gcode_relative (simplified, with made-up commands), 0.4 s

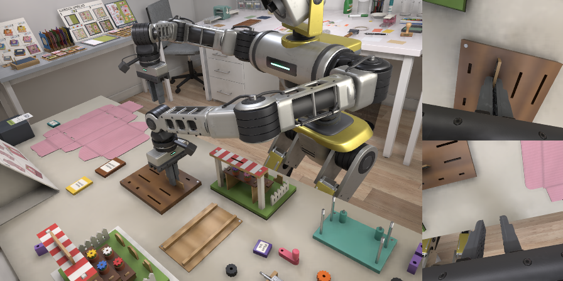R 379 -290 197, 0 0 -100, 24 -97 0, 25. L 460 -75 31, 0 0 -100, 97 24 1, 3. Base. Camera 695 629 617, -40 -74 -54, -84 53 -12

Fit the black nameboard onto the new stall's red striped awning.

T2 G91 G1 X-0.9 Y1.1 Z65.8 A0.0 B0.0 C0.0 S0.0
